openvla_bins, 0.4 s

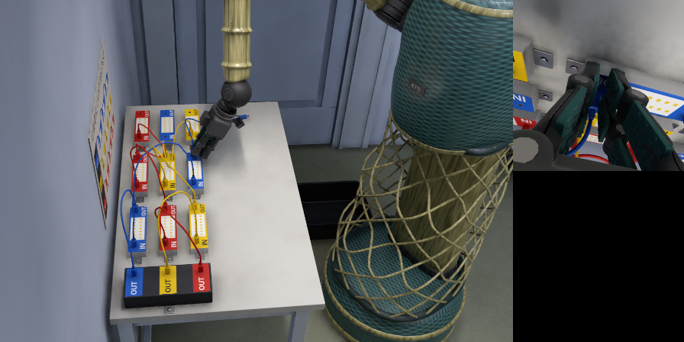R -167 -64 1785, -48 68 56, 11 68 -73, 11. Camera 1219, 4 -73 -68

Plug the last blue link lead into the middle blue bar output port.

127 133 133 128 128 128 0
